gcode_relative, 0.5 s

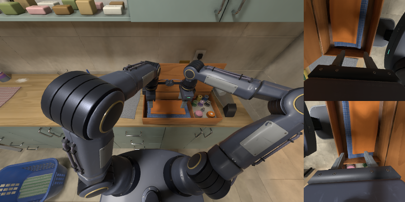R 415 -179 161, 0 1 -100, 100 1 0, 61. L 415 5 161, 0 0 -100, -100 0 0, 58. Base. Head 0 53. Camera 47 -1 650, 61 0 -80, 0 -100 0

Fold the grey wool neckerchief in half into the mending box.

T1 G91 G1 X2.7 Y20.8 Z-1.0 A-0.3 B0.1 C-0.7 S61.1
T2 G91 G1 X3.2 Y20.0 Z-1.2
